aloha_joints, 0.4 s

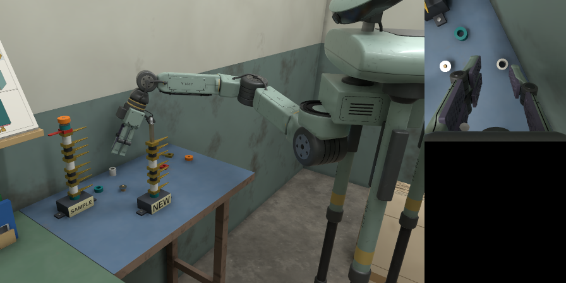R joints 65 100 -87 83 -73 68 165, 851 -170 107, 38 25 -89, 53 -85 -1, 38. Torso joints 591. Base. Camera 459 923 608, 6 -92 -39, -100 -8 3
[1.141, 1.742, -1.514, 1.442, -1.280, 1.194, 2.874, 0.32, 0.591, 0.000, 0.000, 0.000]

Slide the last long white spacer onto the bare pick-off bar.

[1.102, 1.675, -1.559, 1.411, -1.370, 1.101, 2.931, 0.32, 0.592, 0.000, 0.000, 0.000]
